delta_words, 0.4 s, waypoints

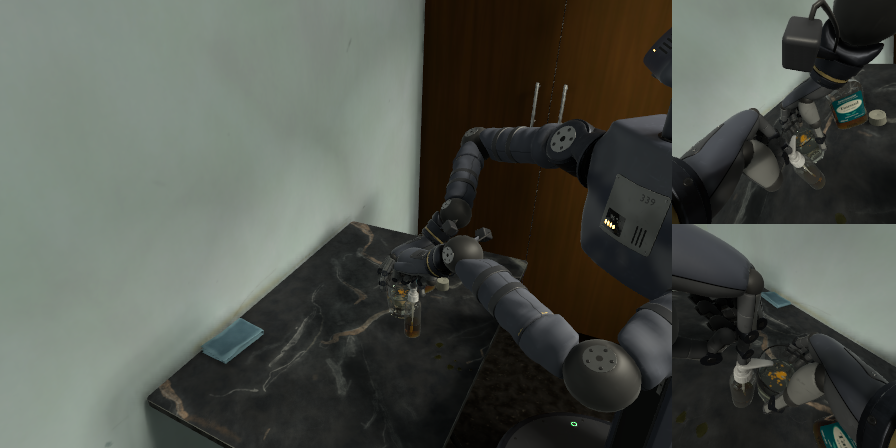R 126 701 976, -15 92 -36, -98 -9 17, 75, tips 15 -1 126, 20 92 126, 4 86 126, -12 84 121, -27 85 109. L 143 647 917, -7 96 27, 64 25 -72, 0, tips 21 -44 80, 17 -47 124, 6 -44 75, -10 -40 66, -22 -39 60. Camera 1542, -2 47 88, 100 5 0

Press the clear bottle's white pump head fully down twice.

R left 2 away 1 tipaway 0 close 16t500519502i501489501m500486497r500500500l500500500 L down 6 near 2 tipnear 1 tipright 1t500500500i500499501m500500501r500500500l500500501
